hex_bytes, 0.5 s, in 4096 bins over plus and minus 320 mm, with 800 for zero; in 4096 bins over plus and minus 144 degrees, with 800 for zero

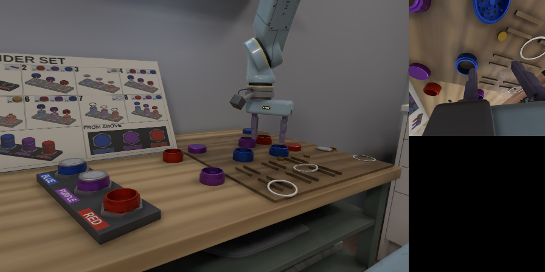R 133 133 645, 0 100 0, 87 0 -49, 56. Base. Camera 206, 1 21 98, 100 -2 0

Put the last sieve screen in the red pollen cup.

AFA9A68527FC80285937F800800800
